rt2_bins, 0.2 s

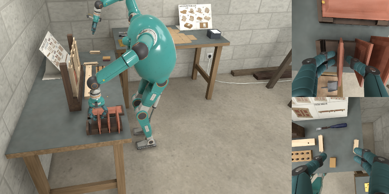R 404 -406 1023, 30 0 -95, -3 -100 -1, 68, tips 0 -43 145, 12 42 146, -12 42 146. L 409 602 844, 0 0 -100, -100 1 0, 25, tips 0 21 145, 12 -21 147, -12 -21 147. Base. Camera 352 1660 1703, -17 -80 -57, -98 20 1

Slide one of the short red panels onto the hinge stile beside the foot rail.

0 128 128 128 128 128 128 118 128 128 128 128 128 128 128 128 128 128 128 125 128 128 128 203 128 128 128 128 128 128 128 128 128 128 128 128
